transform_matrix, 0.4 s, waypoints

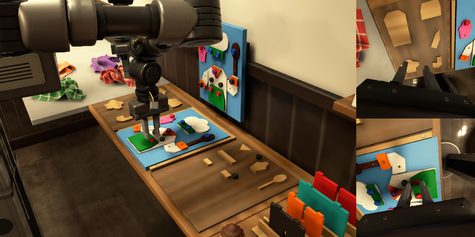R 360 -56 55, 0 1 -100, -98 -17 0, 23. L 365 263 149, 0 0 -100, -28 -96 0, 41. Base. Camera 152 -964 607, 27 83 -48, 94 -34 -6
right matrix: 0.175 -0.985 0.000 0.360 -0.985 -0.175 0.006 -0.056 -0.006 -0.001 -1.000 0.055; gripper: 0.023
left matrix: 0.959 -0.283 -0.003 0.365 -0.283 -0.959 0.002 0.263 -0.003 -0.002 -1.000 0.149; gripper: 0.041
base: 0.000 0.000 0.000

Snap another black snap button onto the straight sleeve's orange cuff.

right matrix: 0.319 -0.948 0.002 0.400 -0.948 -0.319 0.005 -0.117 -0.004 -0.003 -1.000 0.077
left matrix: 0.959 -0.283 -0.002 0.365 -0.283 -0.959 0.003 0.262 -0.003 -0.002 -1.000 0.149
